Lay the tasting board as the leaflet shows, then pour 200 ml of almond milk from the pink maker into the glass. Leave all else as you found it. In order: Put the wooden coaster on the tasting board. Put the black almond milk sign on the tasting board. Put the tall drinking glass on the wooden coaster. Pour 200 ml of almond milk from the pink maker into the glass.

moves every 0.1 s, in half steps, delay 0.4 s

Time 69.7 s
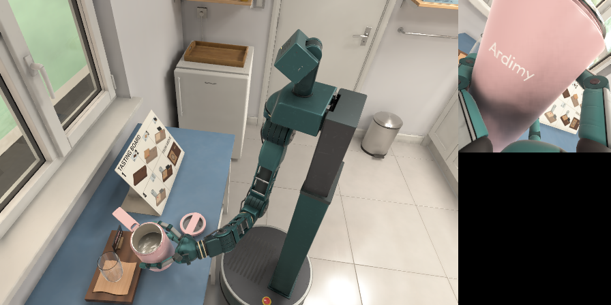C542 R448729387407494536536472589123t500405645i551530654m451528654e542746436

R464490541523530498500
R465496539523528498500i457474487m534479491
R467506529520522499500i458473487m534479491
R473510516514516500500t500558511i458473487m534479491
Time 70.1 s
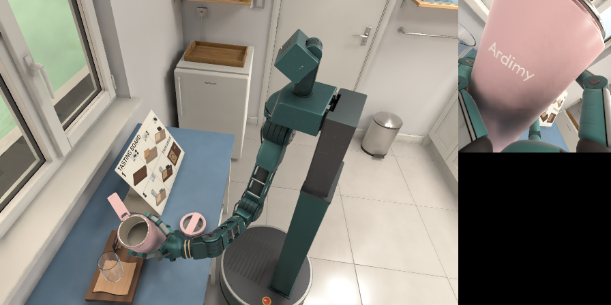C542 R440724394417485554555458572122t500404644i550529654m453527655e535742428

R487506506507508500500t500559511i458473487m533479491
Ri459472487m533479491
Ri459472487m533478491
Ri459472487m532478491
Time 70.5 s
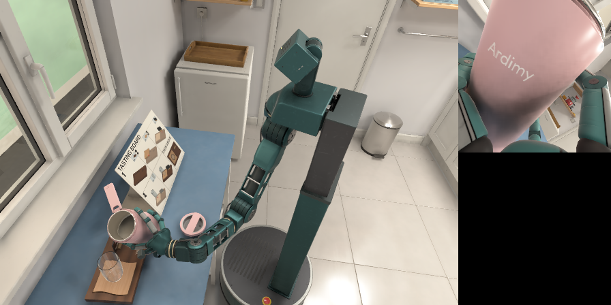C542 R432725402429476566566446551121t500404644i550529654m454526655e527736423

Ri460471487m532478491
Ri460471487m532478491
R503492502i460470487m532478491
R503490502t500560511i461470486m531477491
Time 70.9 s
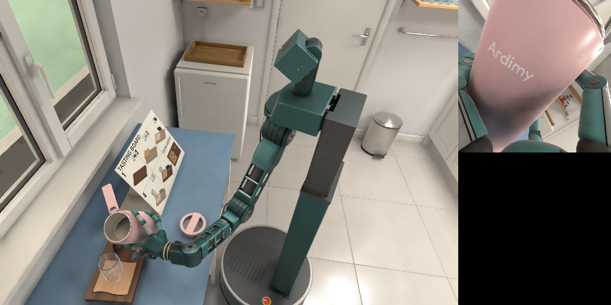C542 R430727403432474568568444547121t500403643i550529654m455526655e525735422

Ri461470486m531477491
R503490502i461469486m531477491
Rt501561511i461469486m530477491
Ri462469486m530477491
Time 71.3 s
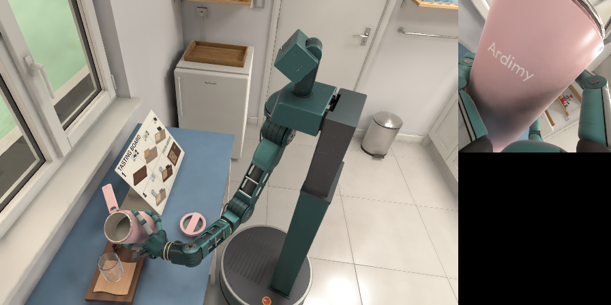C542 R430726403431474568568444547121t500403643i550529654m455526655e525735422

R503490502503500499500i462469486m529477491
R504486505509502497500i462469487m529477492
R502488501515502495500i462468487m528477492
R495494492519502493500t501562511i463468486m528477492
